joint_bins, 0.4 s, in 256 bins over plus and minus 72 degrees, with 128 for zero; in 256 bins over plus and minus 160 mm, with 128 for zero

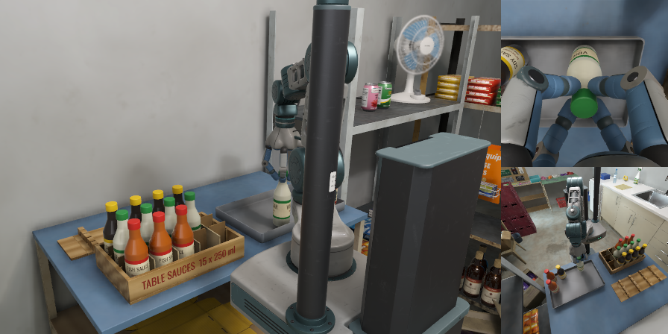R joints 40 -17 -16 134 0 62 -69, 400 -198 179, 0 0 -100, 70 72 0, 19, tips 0 -19 155, 19 0 155, 0 19 155, -19 0 155. Torso joints 589. Base. Camera -469 641 613, 73 -60 -32, -63 -78 1

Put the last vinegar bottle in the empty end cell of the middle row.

121 127 118 114 128 153 136 7 128 130 126 125 128 124 128 125 125 131 128 125 128 128 128 128
